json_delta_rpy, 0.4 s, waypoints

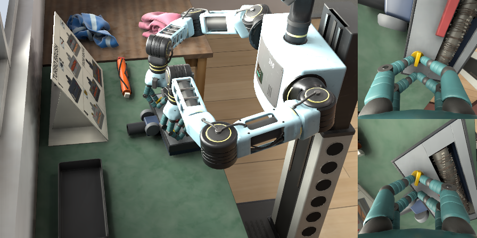R 418 -184 867, 0 0 -100, -91 41 0, 7, tips 18 -12 131, 19 11 130, -19 7 129, -19 -7 129. L 385 -14 865, 0 0 -100, -94 -34 0, 10, tips 19 13 131, 19 -13 131, -19 -5 128, -19 5 128. Base. Camera 635 1158 1905, -16 -76 -63, -98 18 4

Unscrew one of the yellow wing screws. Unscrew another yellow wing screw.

{"right": {"position": {"x": -13.5, "y": 1.3, "z": -0.6}, "rotation": {"roll": 0.4, "pitch": 0.3, "yaw": 39.2}, "grip": 0.00, "thumb": {"thumb_x": 0.0, "thumb_y": 6.2, "thumb_z": -2.1}, "index": {"index_x": 0.0, "index_y": -6.1, "index_z": -1.9}, "middle": {"middle_x": 0.0, "middle_y": -2.3, "middle_z": -0.9}, "ring": {"ring_x": 0.0, "ring_y": 2.3, "ring_z": -0.9}}, "left": {"position": {"x": -10.8, "y": -10.1, "z": -0.4}, "rotation": {"roll": 0.1, "pitch": 0.0, "yaw": 46.2}, "grip": 0.00, "thumb": {"thumb_x": 0.0, "thumb_y": -26.0, "thumb_z": -15.0}, "index": {"index_x": 0.0, "index_y": 36.0, "index_z": -25.0}, "middle": {"middle_x": 0.0, "middle_y": 28.0, "middle_z": -20.0}, "ring": {"ring_x": 0.0, "ring_y": -27.9, "ring_z": -20.0}}, "base": {"forward": -0.2, "left": 0.0, "turn_left": 0.0}}
